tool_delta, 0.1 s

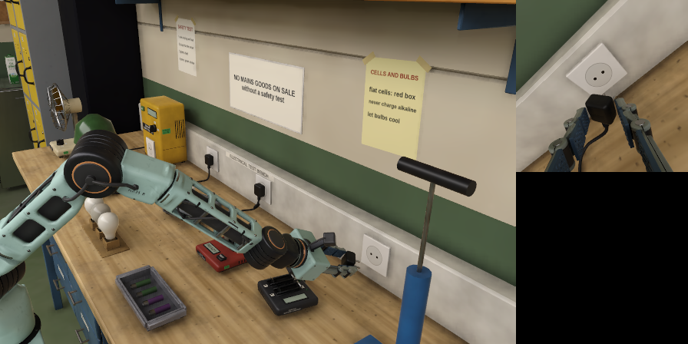R 204 606 927, 68 47 56, 38 42 -82, 42. Camera 697, 0 37 93, 100 0 0

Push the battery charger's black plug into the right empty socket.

R505507503514499477490
